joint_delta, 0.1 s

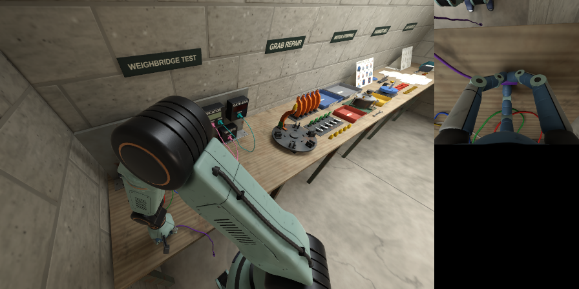R joints -38 34 123 -10 19 -10, 309 250 865, 0 0 -100, 54 84 0, 7, tips 0 -5 145, 7 4 142, -19 12 146. Torso joints 310. Base. Camera 40 167 1567, 62 -38 -69, -52 -85 0

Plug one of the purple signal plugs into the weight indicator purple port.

R500500500500500499493t500510495i493496496m515490492 B500500500
